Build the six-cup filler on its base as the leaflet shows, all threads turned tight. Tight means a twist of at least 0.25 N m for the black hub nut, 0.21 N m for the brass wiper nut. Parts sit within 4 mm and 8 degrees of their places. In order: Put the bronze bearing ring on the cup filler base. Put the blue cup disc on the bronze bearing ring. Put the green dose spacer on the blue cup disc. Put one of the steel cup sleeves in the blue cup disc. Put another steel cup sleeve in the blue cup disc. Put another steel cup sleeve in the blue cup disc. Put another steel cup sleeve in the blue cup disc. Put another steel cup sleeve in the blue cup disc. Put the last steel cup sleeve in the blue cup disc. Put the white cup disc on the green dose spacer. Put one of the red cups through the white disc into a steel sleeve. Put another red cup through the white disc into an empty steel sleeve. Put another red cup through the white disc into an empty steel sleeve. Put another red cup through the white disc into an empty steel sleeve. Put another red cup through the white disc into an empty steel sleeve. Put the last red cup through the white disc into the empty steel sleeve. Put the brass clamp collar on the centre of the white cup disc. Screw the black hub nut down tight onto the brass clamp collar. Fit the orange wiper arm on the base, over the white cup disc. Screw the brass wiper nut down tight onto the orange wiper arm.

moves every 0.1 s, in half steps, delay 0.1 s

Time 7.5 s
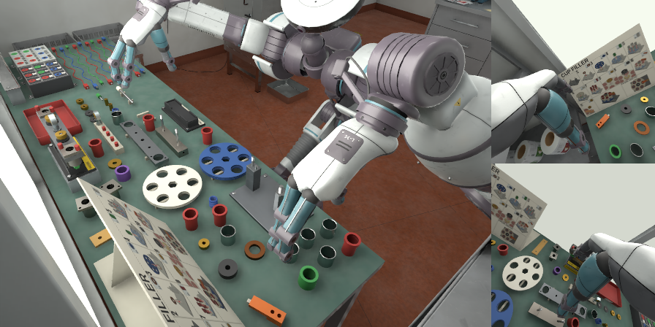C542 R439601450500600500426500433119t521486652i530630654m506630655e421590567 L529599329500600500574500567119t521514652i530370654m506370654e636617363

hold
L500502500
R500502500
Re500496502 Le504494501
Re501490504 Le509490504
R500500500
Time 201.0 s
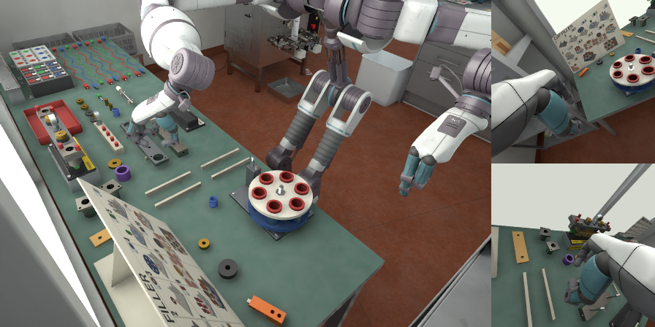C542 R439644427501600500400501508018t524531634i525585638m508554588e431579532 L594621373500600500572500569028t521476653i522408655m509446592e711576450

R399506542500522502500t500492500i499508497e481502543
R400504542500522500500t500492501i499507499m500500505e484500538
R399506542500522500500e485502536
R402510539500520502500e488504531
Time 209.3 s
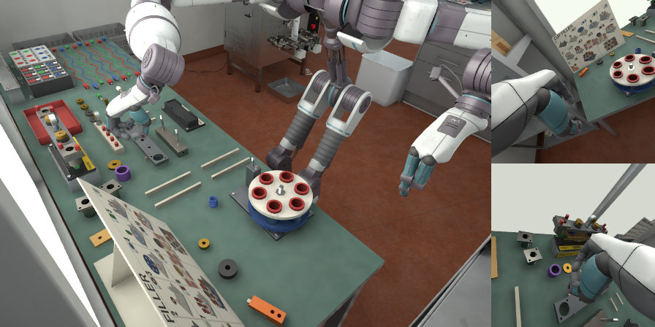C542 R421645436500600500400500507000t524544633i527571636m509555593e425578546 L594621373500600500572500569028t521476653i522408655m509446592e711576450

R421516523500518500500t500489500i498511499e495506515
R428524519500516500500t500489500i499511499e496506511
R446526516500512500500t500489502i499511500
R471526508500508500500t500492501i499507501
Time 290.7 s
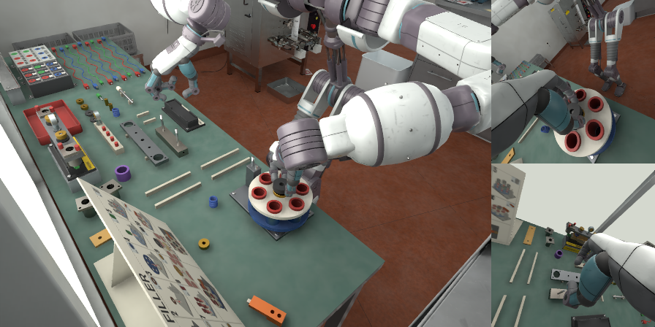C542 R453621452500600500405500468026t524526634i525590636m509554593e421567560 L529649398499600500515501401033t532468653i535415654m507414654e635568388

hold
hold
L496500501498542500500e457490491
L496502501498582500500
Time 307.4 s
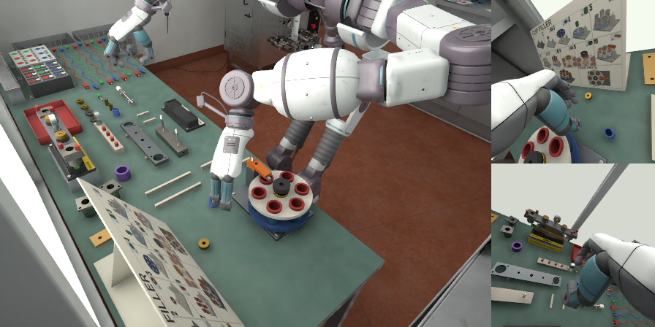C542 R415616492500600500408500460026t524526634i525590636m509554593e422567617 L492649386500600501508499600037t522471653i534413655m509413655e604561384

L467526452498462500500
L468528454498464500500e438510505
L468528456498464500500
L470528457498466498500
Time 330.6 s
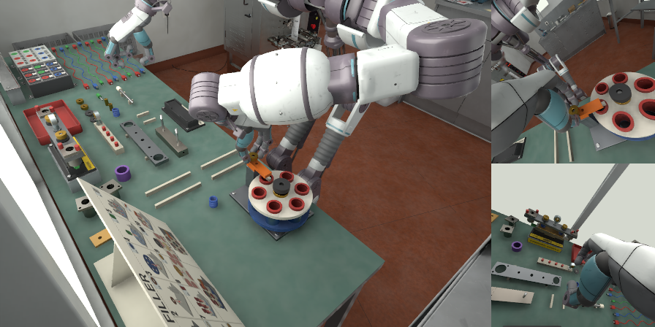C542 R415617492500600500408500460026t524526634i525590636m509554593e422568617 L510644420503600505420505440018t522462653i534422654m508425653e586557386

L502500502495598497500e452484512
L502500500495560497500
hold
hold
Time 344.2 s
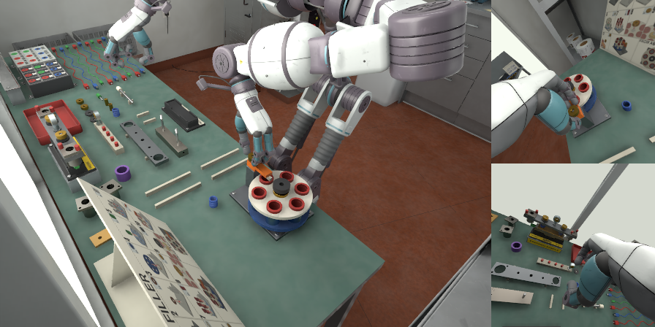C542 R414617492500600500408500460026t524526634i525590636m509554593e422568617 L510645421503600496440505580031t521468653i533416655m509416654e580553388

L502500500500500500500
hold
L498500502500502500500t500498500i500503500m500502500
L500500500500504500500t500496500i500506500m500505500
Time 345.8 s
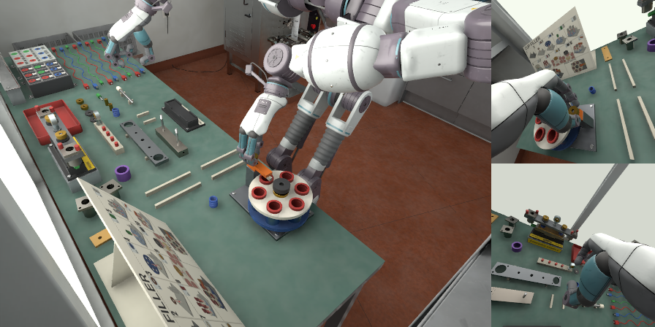C542 R415616492500600500408500460026t524526634i525590636m509554593e422568617 L511645421499600495552505585018t522462653i534424654m509423654e616551386

L503500497503584503500
L502498498502576502500
L502500498502566502500e561506518
Re502492498 L500500498502558502500
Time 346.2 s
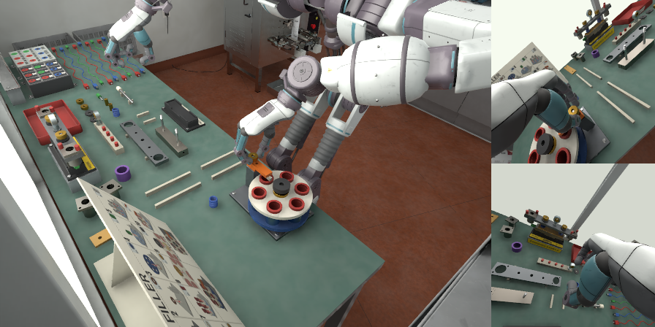C542 R415616492500600500408500460026t524526634i525590636m509554593e422568617 L511645421496600497593505537018t522462653i534423655m509423654e640556390

L500498498504554501500e518488508
L500500498504552501500e511502504
L499500496502548500500e504516499
L499500496502546500500e497520497
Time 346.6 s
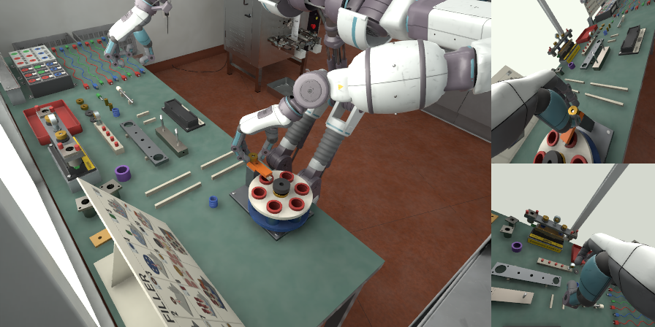C542 R415617492500600500408500460026t524526634i525590636m509554593e422568617 L511645421495600500600505495018t522462653i534424654m509423654e645554392

L499500496502546500500e499526494
L499500496502548500500e492530491
L499500496502552500500e481532488
L499500496502556500500t499490497
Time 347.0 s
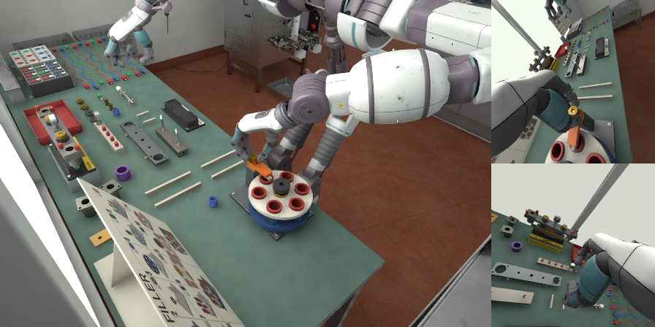C542 R415617492500600500408500460026t524526634i525590636m509554593e422568617 L511645420495600501592505461018t523462653i534424654m509423654e644560391

L498500498502558500500
L498500498502568500500
L498500498500580498500e420498480
L496500499500590498500
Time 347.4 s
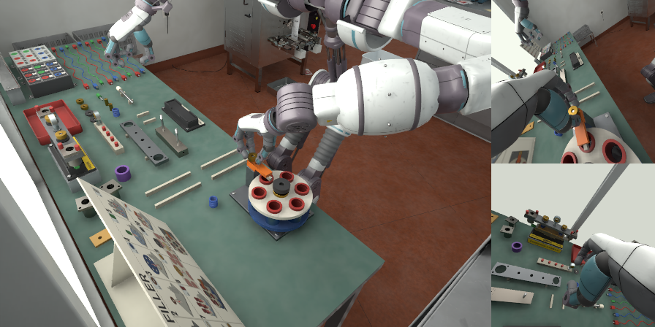C542 R415616492500600500408500460026t524526634i525590636m509554593e422568617 L511645420496600504565505424018t522462653i534424654m509423654e635563388

L496500499502598498500e384488482
L496502501501604496500
L494500501499606496500e374490492
L494500501499606496500e377486500
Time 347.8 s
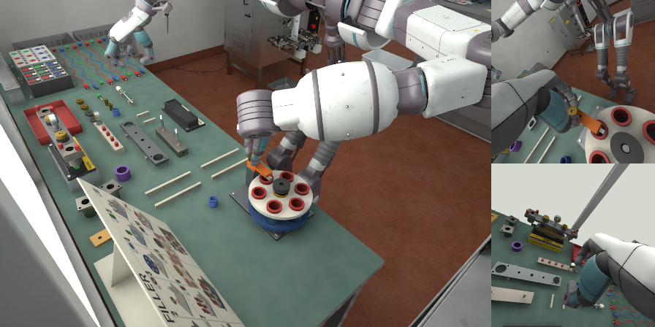C542 R415617492500600500408500460026t524526634i525590636m509554593e422567617 L511645420498600505499505400018t522462652i534424654m509423654e613562384

L497500503497606497500
L497500505497606497500e392476513
L497500505497606497500e401466517
L497500505497606497500e414470518
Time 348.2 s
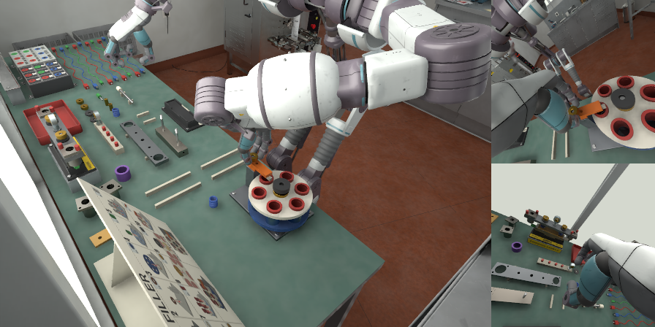C542 R415616492500600500408500460026t524526634i525590636m509554593e422567617 L511645420502600505428505430018t522462653i534424654m509423654e590559385

L497500505497606497500t498490498
L497498505496586499500e459486511
L499498504498544498500
L500498502498512498500
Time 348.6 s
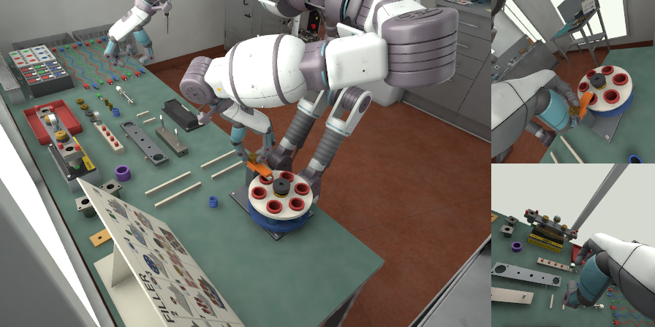C542 R415616492500600500408500460026t524526634i525590636m509554593e422567617 L510645420505600501400505496018t522462653i534423654m509423654e577555388

L500500502
hold
Lt499495499i499503499m500503499
L500500502500496500500t500499500i500501500m500501500
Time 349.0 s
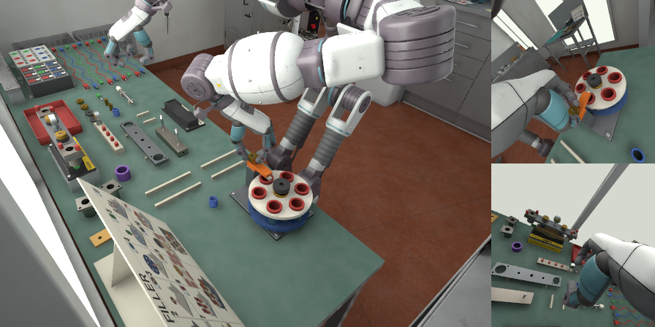C542 R415616492500600500408500460026t524526634i525590636m509554593e422568617 L510645420505600500400505502018t522462653i534424654m509423654e576554388

L500500502500490500500t500501500i500499500m500499500
L500500502500486500500
L500500502500480498500t500501500i500499500m500499500e502500500
L500500500500468498500t500501500i500499500m500498500
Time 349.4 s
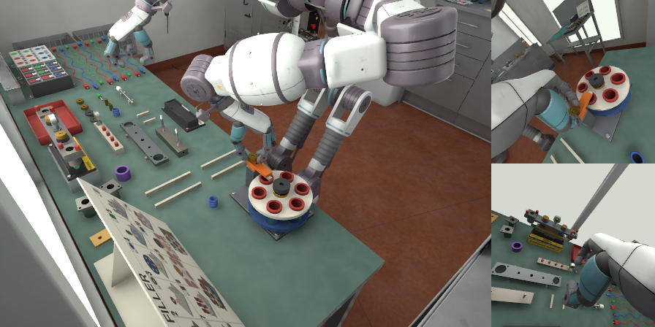C542 R415616492500600500408500460026t524526634i525590636m509554593e422568617 L510645420505600501400505494022t522464653i535422655m509422655e577555388

L500500498500448500500t500504500i500495500m500495500e518502496
L502502498500422500500
L501498496500402500500e563512487
L503502495500396500500t500501500i499498500
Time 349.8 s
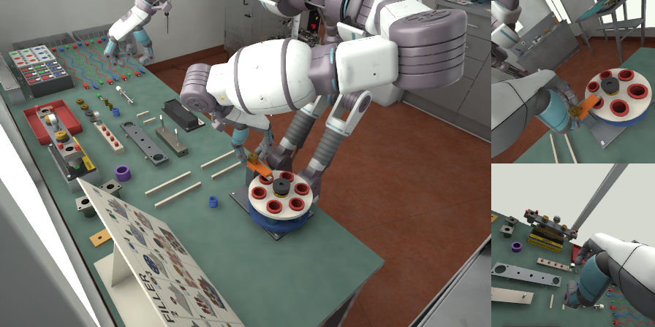C542 R415616492500600500408500460026t524526634i525590636m509554593e422567617 L510645420505600502414505450030t522467653i535417655m509417655e581556387

L503498495500394502500e596512488
L503500497502394502500
L503498497502394502500e618510495
L506502499502394502500
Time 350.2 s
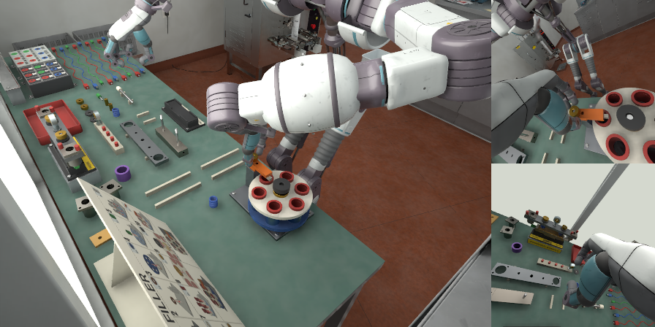C542 R415616492500600500408500460026t524526634i525590636m509554593e422566617 L510645420502600504475505403031t521468653i534416655m509417655e599558385

L504498499501394504500e631512509
L502496500501394504500
L504498501501402504500e610502519
L505498503500416502500
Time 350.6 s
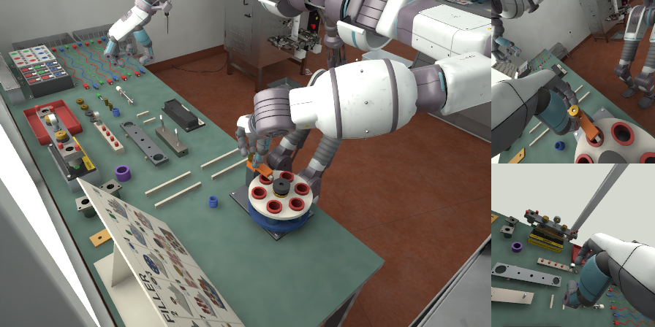C542 R415616492500600500408500460026t524526634i525590636m509554593e422567617 L510645420498600504550504414032t516468653i534416655m509417655e625561386

L507498505500426502500t509499501
L508498507500432502500t513500501
L510498508500440502500t513500501e548496516
L505500505500444502500t507500500e539504512
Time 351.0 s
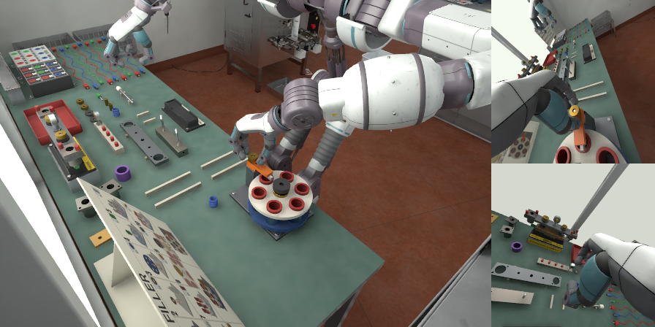C542 R415616492500600500408500460026t524526634i525590636m509554593e422568617 L511645420497600502587504451030t522467653i534416655m509417655e640560390

L500500502500446502500t501501500e535522509
Re500506498 L498504500500448502500t497500500e528536506
L498498500498446500500t496500500
L500498502498446500500t497500500
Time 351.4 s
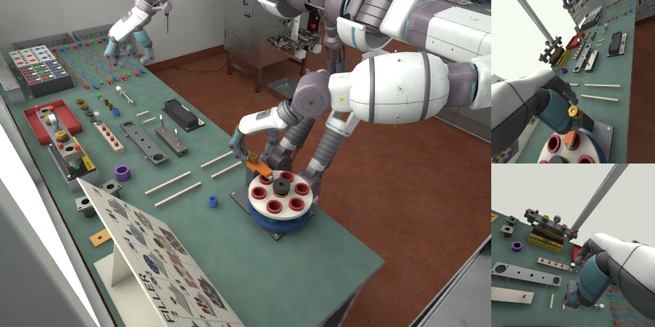C542 R415616492500600500408500460026t524526634i525590636m509554593e422568617 L511645420495600501599505489031t524468653i534416655m509417655e647564392

L501500504498446500500
L500500502498440500500
L498500500498434500500
L498500500498430500500
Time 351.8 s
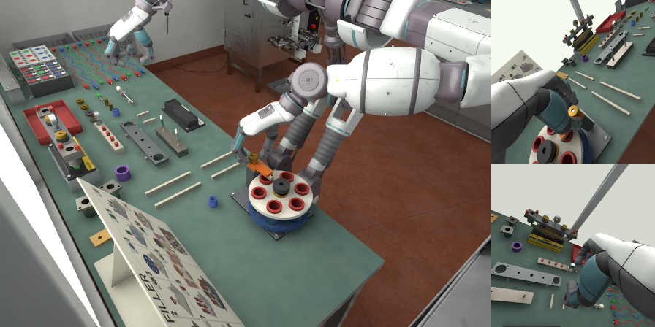C542 R415616492500600500408500460026t524526634i525590636m509554593e422568617 L511645421496600499594504533031t522467653i534416655m509417655e646566391

L498500502498422500500e413486476
L498500502498412498500
L497500503498404498500e351482474
L497500505497398497500e334484480
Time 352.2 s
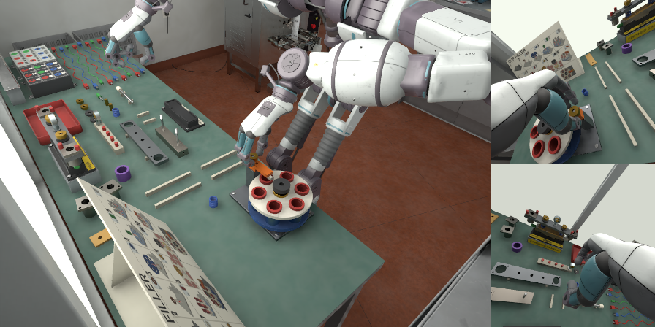C542 R415616492500600500408500460026t524526634i525590636m509554593e422568617 L511645420496600497558505581031t522467653i534416655m509417655e629564387

L497500503499396496500
L497504503499396494500e347496500
L497500503499396494500e352454515
L498498502499394494500e369416526
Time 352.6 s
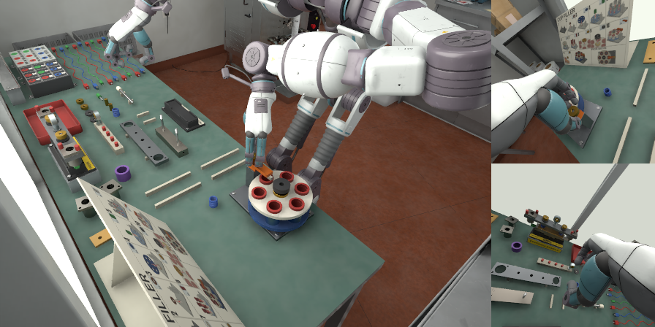C542 R415616492500600500408500460026t524526634i525590636m509554593e422568617 L510645421499600496485504599031t522468653i534416655m509417655e598563384

L498496500499414494500e405428526
L498496500499456494500
L502500500499488496500
L504500499500498498500
